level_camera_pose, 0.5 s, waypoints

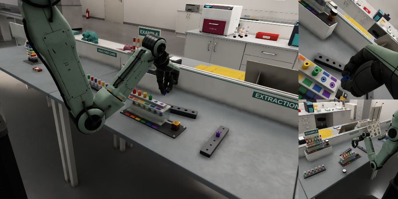R 93 393 883, 3 100 3, 60 -4 80, 5, tips 21 45 148, 31 70 150, 8 67 150, -13 52 68. Base. Camera 587, 2 45 89, 100 -5 0
R523598471503600503560496580005t500500500i500500500m500500500r500500500 B500500500

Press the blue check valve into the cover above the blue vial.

R514604478503600504560495580000t498516494i498489496m499492496 B501500500
